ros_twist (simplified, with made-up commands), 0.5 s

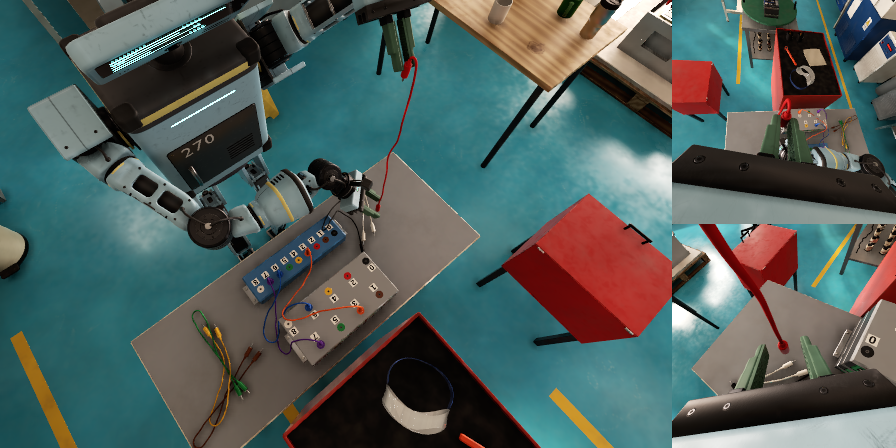R 469 256 208, 54 48 -69, 68 -73 2, 45. L 439 266 706, 68 -18 -71, -25 -97 0, 11. Base. Camera 734 -132 1149, -29 26 -92, 63 77 2

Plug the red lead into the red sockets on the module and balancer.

right_twist: {linear: {x: 0.003, y: 0.002, z: -0.001}, angular: {x: 0.00, y: 0.00, z: 0.00}}
right_gripper: {position: 0.005}
left_twist: {linear: {x: 0.000, y: 0.000, z: 0.000}, angular: {x: 0.00, y: 0.00, z: 0.00}}
left_gripper: {position: 0.000}
cmd_vel: {linear: {x: 0.000, y: 0.000}, angular: {z: 0.000}}
